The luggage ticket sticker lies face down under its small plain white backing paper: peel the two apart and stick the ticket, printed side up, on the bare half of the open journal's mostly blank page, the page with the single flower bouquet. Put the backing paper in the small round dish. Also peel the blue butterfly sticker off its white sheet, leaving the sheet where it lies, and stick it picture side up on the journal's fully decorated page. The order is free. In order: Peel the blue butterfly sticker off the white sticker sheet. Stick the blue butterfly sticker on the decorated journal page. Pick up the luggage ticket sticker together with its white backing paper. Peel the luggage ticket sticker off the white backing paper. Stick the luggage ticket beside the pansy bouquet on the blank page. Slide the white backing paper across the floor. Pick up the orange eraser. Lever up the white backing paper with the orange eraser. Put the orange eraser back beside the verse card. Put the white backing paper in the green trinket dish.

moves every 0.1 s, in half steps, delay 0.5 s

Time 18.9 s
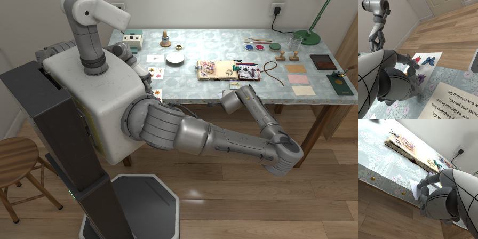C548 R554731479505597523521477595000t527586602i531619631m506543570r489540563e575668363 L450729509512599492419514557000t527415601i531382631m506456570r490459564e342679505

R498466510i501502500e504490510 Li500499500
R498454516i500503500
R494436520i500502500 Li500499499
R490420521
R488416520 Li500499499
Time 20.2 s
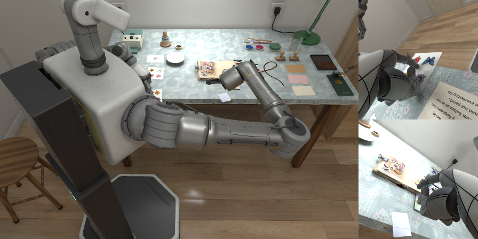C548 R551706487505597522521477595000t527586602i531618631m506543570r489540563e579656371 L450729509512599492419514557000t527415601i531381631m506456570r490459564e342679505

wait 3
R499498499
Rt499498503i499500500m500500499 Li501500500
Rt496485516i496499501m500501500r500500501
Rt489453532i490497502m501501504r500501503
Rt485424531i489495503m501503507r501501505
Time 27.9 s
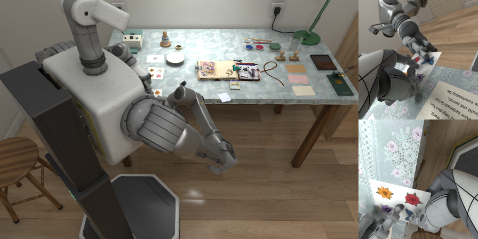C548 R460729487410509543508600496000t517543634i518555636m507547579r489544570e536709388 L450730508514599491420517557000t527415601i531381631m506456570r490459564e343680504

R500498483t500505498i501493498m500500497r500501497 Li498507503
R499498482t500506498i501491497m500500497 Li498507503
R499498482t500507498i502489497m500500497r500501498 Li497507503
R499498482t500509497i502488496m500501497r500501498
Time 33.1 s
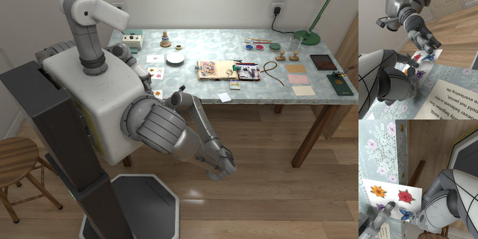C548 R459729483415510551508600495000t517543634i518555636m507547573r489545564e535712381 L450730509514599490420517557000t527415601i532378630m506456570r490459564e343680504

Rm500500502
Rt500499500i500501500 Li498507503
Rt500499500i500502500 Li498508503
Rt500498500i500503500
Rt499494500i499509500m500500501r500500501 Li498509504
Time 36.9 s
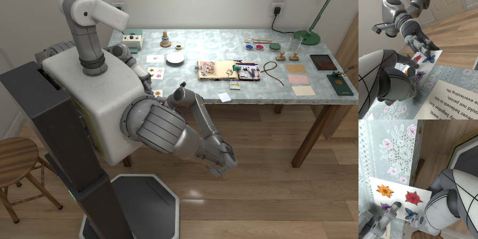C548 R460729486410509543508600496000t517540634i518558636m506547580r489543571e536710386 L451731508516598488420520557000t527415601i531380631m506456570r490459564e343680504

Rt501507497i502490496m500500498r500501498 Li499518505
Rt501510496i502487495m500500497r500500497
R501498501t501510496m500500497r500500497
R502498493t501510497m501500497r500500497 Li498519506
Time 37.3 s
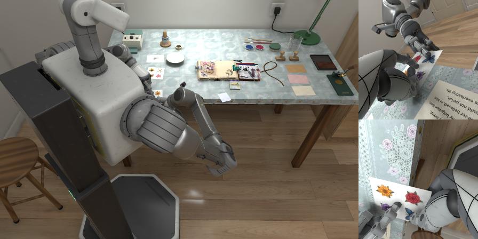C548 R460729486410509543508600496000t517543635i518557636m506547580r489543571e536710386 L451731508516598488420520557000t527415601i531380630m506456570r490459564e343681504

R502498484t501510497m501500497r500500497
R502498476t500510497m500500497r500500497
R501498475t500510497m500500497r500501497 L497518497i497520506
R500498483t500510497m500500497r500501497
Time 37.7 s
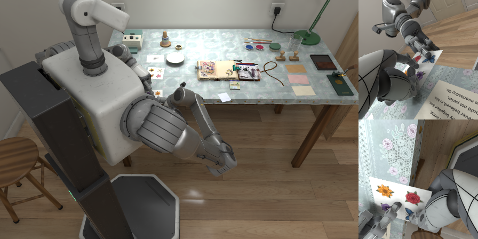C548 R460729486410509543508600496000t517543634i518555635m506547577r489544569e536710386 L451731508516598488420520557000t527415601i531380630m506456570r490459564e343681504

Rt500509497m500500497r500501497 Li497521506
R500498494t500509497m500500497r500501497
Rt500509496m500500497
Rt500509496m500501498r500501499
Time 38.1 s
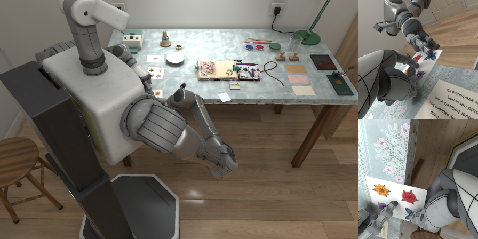C548 R460729483410509543508600496000t517544634i518556635m507547574r489544565e536710384 L451731509516598488420520557000t527415601i532380630m506456570r490459564e343681504

R499500490t500509497m500501498r500501499 Li497521506
R500500486t500509497m500501499
R500498480t500509497m500501499 Li496522506
R499498476t500510497
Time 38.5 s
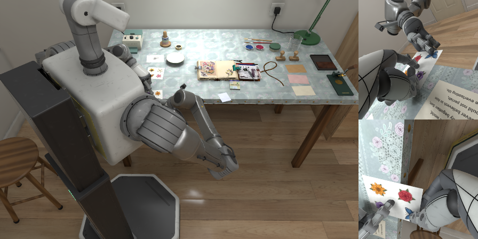C548 R460729482410509543508600496000t517544634i518556636m507547570r489545561e537710383 L451731508516598488420520557000t527415601i532380631m506456570r490459564e343681504

R499498470t500509497
R501498469t500508497i502490496
R501500472t500504499i501494498m500500501r500500501
R500500477t500503499i501495499m500499502r500500502
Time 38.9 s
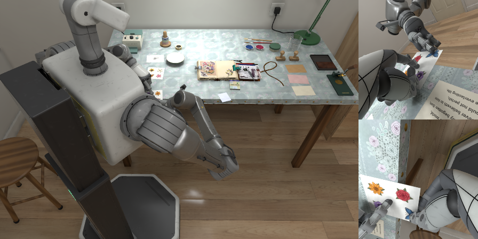C548 R460729481410509543508600496000t517544634i518556635m507548568r489546560e537710382 L451731508516598488420520557000t527415601i532381631m506456570r490459564e343681504

R500500486t500504499m500499503r500499503 Li497522505
Rt500504498m500499503
Rt500504499r500499502
hold
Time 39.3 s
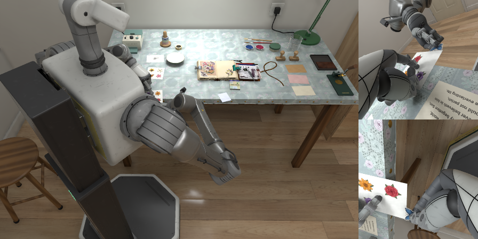C548 R460729475410509544508600496000t517543634i518555635m507549567r489546560e538710378 L451731508516598488420520557000t527415601i531381631m506456570r490459564e343681504

hold
hold
R508478503499500499500 L496510499
R520454506497500497500 L496502501
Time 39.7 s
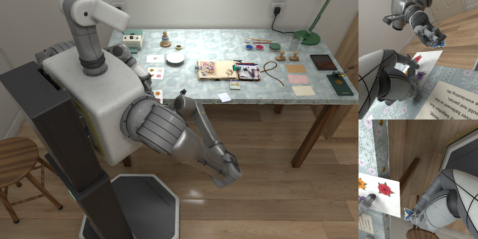C548 R460729473410509543508600496000t517543634i518555636m507548571r489545563e539711375 L451731508516598488420520557000t527415601i531381631m506456570r490459564e343681504

R531432509499500496500t500506498m500500501e529472527 L496496507
R535422511499498496500t500505498e533466532 L495494515
R538420516499498493500t501506498i501494498e537458539 L495498524i498516503
R543426525500498489500t500507498i501492497m500500499r500500499 L497502531i498515503
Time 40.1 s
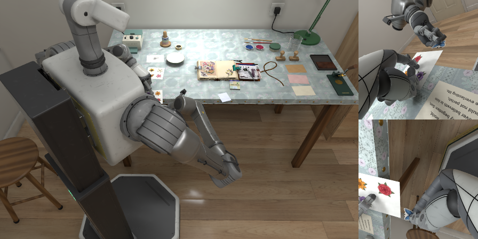C548 R460729473410509543508600496000t517542634i518555636m507548571r489545564e539711375 L451731508516598488420520557000t527415601i531381631m506456570r490459564e343681504

R554438539502496484500t500508498i501491497m500501498r500501498 L496506534i498513502
R565450554505494482500t501507498i501493498m500501497 L496506534i497510502
R575462567506494477500t500505498i501495498m500500499 L496506534i497509502
R578468572508494473500t500505498m500499501r500500501 L496506534i497508502
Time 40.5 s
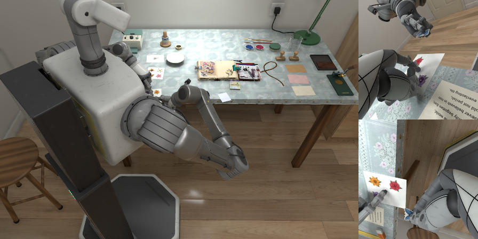C548 R467715475411512543511599495000t517543634i518555636m507548572r489545564e544705380 L451729510514599490420517557000t527415601i530390634m506456570r490459564e343679505

R579474574506492472500t501506498 L496506534i497506502
R579476574506492472500t501509498m500500501e516436557 L495506532i498506501
R579480574505492470500t501511497i500496499m500501499e509440555 L496504534i498505501
R578484575505494470500t502512496i501495498m500501498r500500498 L498502532i498505501
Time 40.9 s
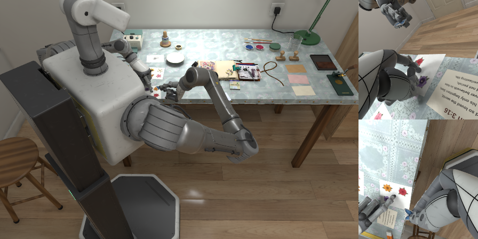C548 R478703485411522541523597497000t517543634i518555635m507548570r489546562e553694390 L450728517513599490420517557000t527415601i531391634m506456570r490459564e344678507

R578490575505494470500t501512496i501493498 L498490521i498503501
R578496575502494470500t502512495i502491496m500500498 L498474510i498502501
R579500574502492470500t501512496r500501499 L500452506
R579504574502492470500t501511496i502489496 L498434507i502492497
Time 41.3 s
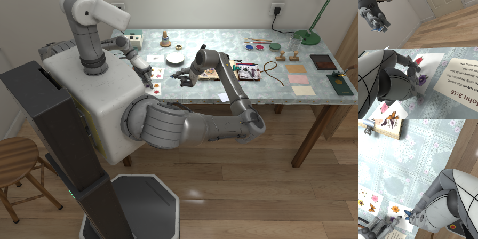C548 R495699500415537536541591503000t517541635i518553635m507548571r489546563e558680402 L450729524513599490420516557000t527415601i530389634m506456570r490459564e346677509

R578508572502494470500t501510497 L498422510i502491497
R576514574501494469500 L500418511i502492497
R575518572499494470500 L501420513
R568522565499496473500 L501430510
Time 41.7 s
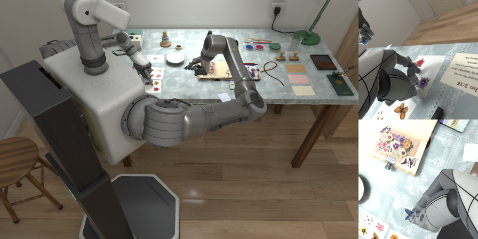C548 R512698516422554532558581508000t517544634i518555635m507548569r489546561e559667414 L449726528512599491419515557000t527415601i528391634m506456570r490459564e347675511

R554530551500498477500 L500456506
R536538535500498483500 L500482500
R518540516
R506536503
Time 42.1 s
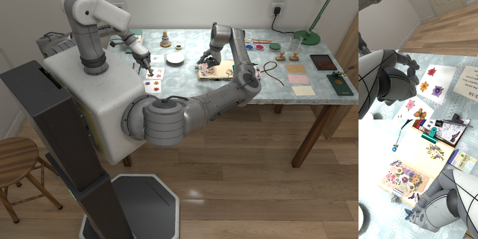C548 R528700532432568527573568512000t517543634i518555636m507548568r489547561e554655426 L449710530512599492419514557000t527415601i530382631m506456570r490459564e346667515

R501524496t501509497i501491497
Rt501505498i500495498
Rt501504499m500500502r500499501
Ri501496499r500499502
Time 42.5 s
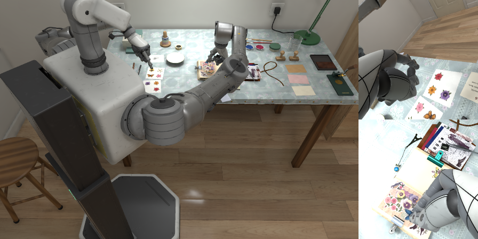C548 R539707542440576524580558514000t517543634i518555636m507548568r489547561e543649437 L449702532512599492419514557000t527415601i531381631m506456570r490459564e346662517

Rt501507498i500498499m500499503r500499503
Rr500499502
hold
hold
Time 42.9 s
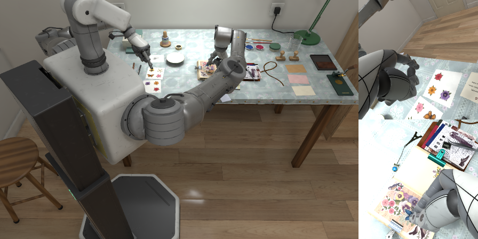C548 R539711542441577525581558514000t517542634i518554635m507548568r489547561e542650438 L449702532512599492419514557000t527415601i531381631m506456570r490459564e346662517

hold
R499506496t501505499i500499500m500500501r500500501
R500514494501500499500m500500502
R500520494501500496500t502505498
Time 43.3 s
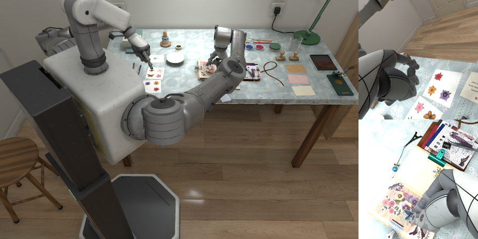C548 R539711542441577525581557514000t517542635i518554635m507547571r489545563e542650438 L449703532512599492419514557000t527415601i531381631m506456570r490459564e346663517

R501520496502500493500
R503518497502500490500
R503514497503500486500
R503508497503500480500
R501506496503500477500
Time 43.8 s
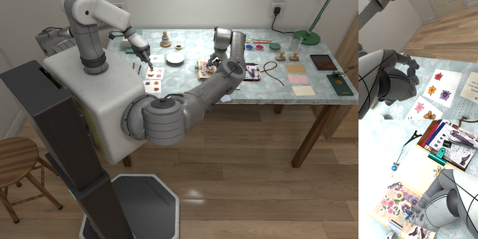C548 R539713542442577525581557514000t517542635i518555636m507547573r489545564e541651438 L449703532512599492419514557000t527415601i531381631m506456570r490459564e346663517

R497502497505500476500e500504497
R493500496505500473500
R492500497505500473500
R492500497503500475500
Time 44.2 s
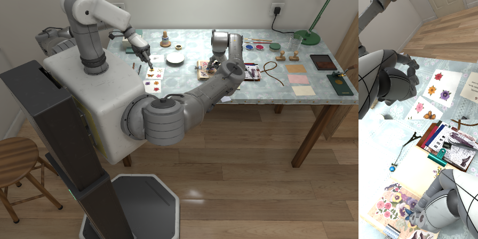C548 R540717542448581526586550515000t517543634i518556636m507547573r489545564e541653438 L449703532512599492419514557000t527415601i531381631m506456570r490459564e346663517

R492502497503500475500i501495498r500499501
R493500496503500475500
R493502496503500477500t500503500
R494502497503500480500
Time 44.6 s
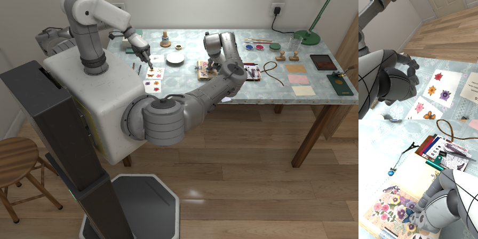C548 R540718542464589529593533516000t517542634i518556636m507547573r489545564e543653436 L449703532512599492419514557000t527415601i531381631m506456570r490459564e346663517

R494502497502502487500
R497500497
hold
hold
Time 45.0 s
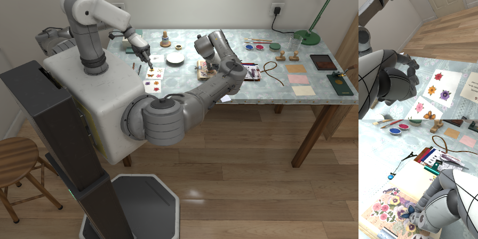C548 R540719542480593532597516517000t517543633i518556636m507547573r489544565e543651437 L449703532512599492419514557000t527415601i531381631m506456570r490459564e346663517

R503494497 L522498509500498503500
R503492497500498503500 L548498521500496503500
R506492497497498508500 L572498531499494504500
R504494496495500515500 L583496537499494504500
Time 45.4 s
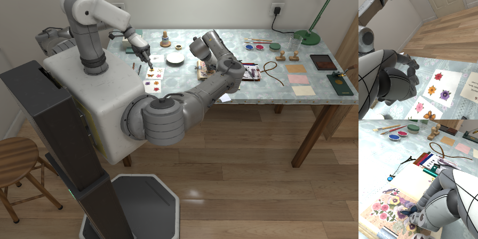C548 R539719542487594533598508516000t517543634i518555635m507547573r489544565e542650438 L449703532512599492419514557000t527415601i531381631m506456570r490459564e346663517

R501494496494500523500 L588496540499494504500
R500496494494500528500t501505498 L591496540500492506500
R499498493495498530500 L591496540501492504500
R500500492495498530500 L591496540501492504500
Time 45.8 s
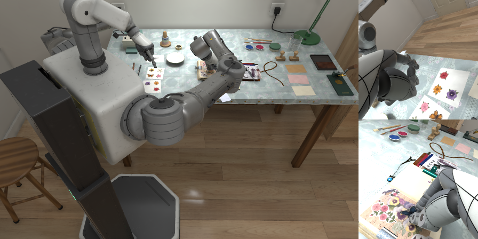C548 R540718542485593532598509517000t517542635i518555635m507547573r489544565e542650438 L456703535510599491418513556000t527415601i531381631m506456570r490459564e351664520

R500500492492498530500 L591496540500492503500
R500498494492500530500 L591496540499492504500
R497498494492500530500 L590496541501492504500
R497500494494498528500 L588498540501492504500
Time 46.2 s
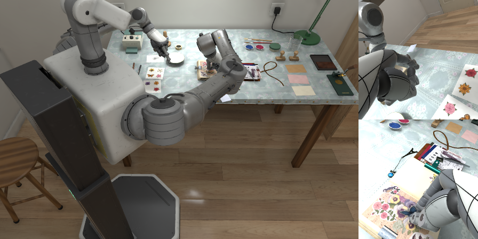C548 R539718542470591528595526516000t517543634i518556635m507547573r489544565e543651437 L474703544506599490415511552000t527415601i531381631m506456570r490459564e370668528

R499500493495498524500 L583500534501492504500
R499502493497500520500 L573506524
R497502494498500513500i501497500 L558516511501496501500
R499502496 L541524499
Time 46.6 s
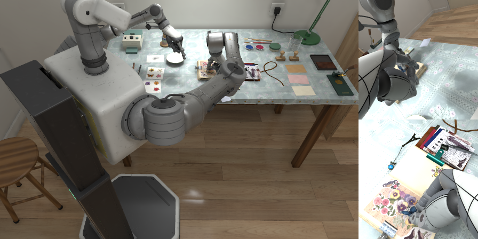C548 R539718541451584523587546515000t517543634i518556635m507547573r489544565e542652437 L492702553503599488412509547000t527415601i531381631m506456570r490459564e391669533

R499500496500500500500 L530530491
L526530486
R500498494 L522526485
L517520486
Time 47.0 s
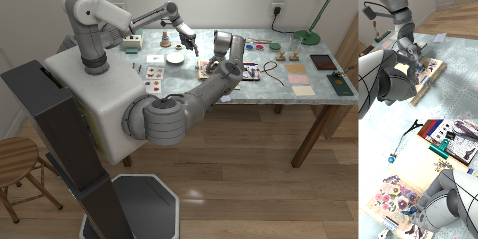C548 R538718540438576520578561513000t517543634i518556635m507547573r489544565e539653439 L509703560500599488410506544000t527415601i531381631m506456570r490459564e411666535

L509512492
hold
hold
hold
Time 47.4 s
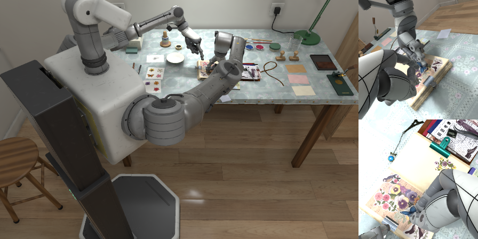C548 R538719540437575519578561513000t517543634i519556636m507547573r489544565e538653440 L515710558500599488410506543000t527415601i531381631m506456570r490459564e419668533

hold
hold
R497496494
hold
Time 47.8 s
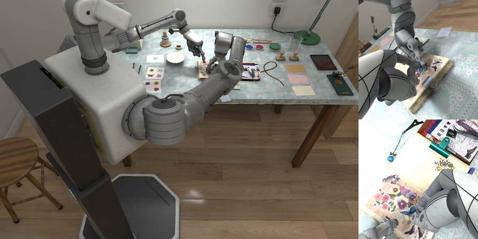C548 R538719540437575519578561513000t517543634i519556636m507547573r489544565e538654440 L517712557501599488410506543000t527415601i531381631m506456570r490459564e421670532

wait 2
Rt500499500i500499500
Rt499495501i500499500
Ri500499500
Rt499495501
Rt499495501i500501500
Rt499495501i500501500
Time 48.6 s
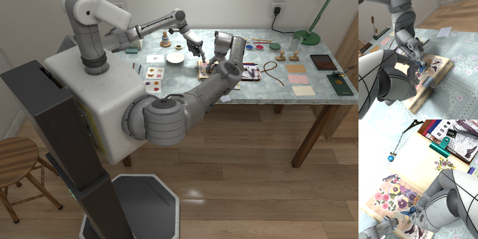C548 R538719540437576519578561513000t517543634i519556636m507547573r489544565e539654439 L517712557501599488410506543000t527415601i531381631m506456570r490459564e421670532

Rt499495501
Rt499495501
Rt499495500
Rt499495500
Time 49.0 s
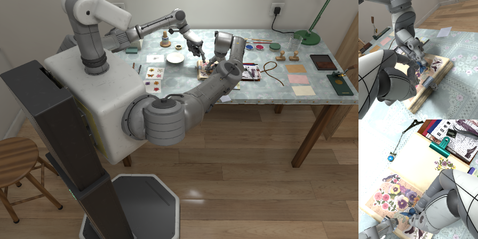C548 R538719540437575519578561513000t516538635i519555636m507547573r489544565e539654439 L517712557501599488410506543000t527415601i531381631m506456570r490459564e421670532

Rt499495500
Rt499495500
Rt499495500 L500498497
R500500494t499495500 L499506496
